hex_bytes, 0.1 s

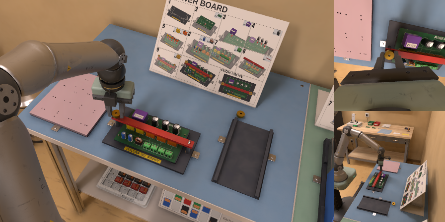R -116 698 583, 0 100 -1, 99 0 -12, 26. Base. Camera 760, 4 76 65, 100 -6 0

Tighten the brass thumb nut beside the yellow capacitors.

800800800800800800FEF800800800
